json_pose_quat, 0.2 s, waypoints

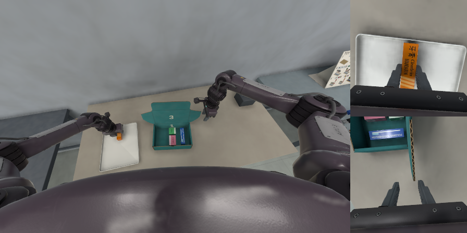R 499 -208 166, 0 7 -100, 100 0 0, 40. L 477 375 27, 20 4 -98, 19 -98 0, 29. Base. Camera 125 -2 790, 52 -3 -85, -5 -100 0
{"right": {"position": [0.499, -0.208, 0.166], "rotation": [0.026, -0.706, -0.707, -0.024], "gripper": 0.040}, "left": {"position": [0.477, 0.375, 0.027], "rotation": [0.011, -0.990, -0.097, -0.104], "gripper": 0.029}, "base": [0.000, 0.000, 0.000]}

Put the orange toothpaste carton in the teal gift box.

{"left": {"position": [0.475, 0.364, 0.077], "rotation": [0.010, -0.990, -0.095, -0.105], "gripper": 0.027}}
